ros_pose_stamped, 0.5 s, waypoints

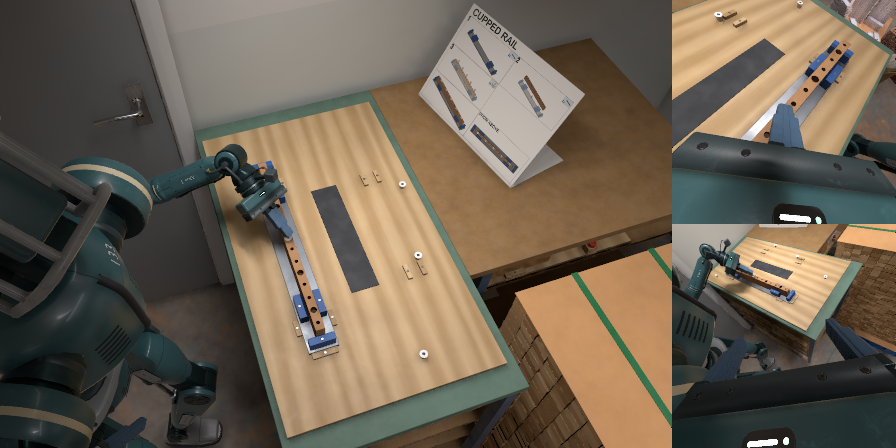R 275 -239 380, 35 71 -61, 89 -45 0, 110. L 372 330 95, 60 -49 -63, -63 -78 0, 0. Base. Camera 510 -458 1248, -2 58 -82, 100 3 0
right_pose: {position: {x: 0.2745, y: -0.2395, z: 0.3796}, orientation: {x: -0.763, y: -0.472, z: -0.376, w: 0.232}}
right_gripper: {position: 0.1100}
left_pose: {position: {x: 0.3717, y: 0.3296, z: 0.0950}, orientation: {x: 0.851, y: -0.303, z: 0.405, w: 0.144}}
left_gripper: {position: 0.0000}
base: {forward: 0.0000, left: 0.0000, turn_left: 0.000}

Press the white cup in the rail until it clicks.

right_pose: {position: {x: 0.2745, y: -0.2395, z: 0.3795}, orientation: {x: -0.763, y: -0.472, z: -0.375, w: 0.233}}
left_pose: {position: {x: 0.3717, y: 0.3298, z: 0.0796}, orientation: {x: 0.850, y: -0.304, z: 0.406, w: 0.144}}
left_gripper: {position: 0.0001}
base: {forward: -0.0001, left: 0.0003, turn_left: 0.000}
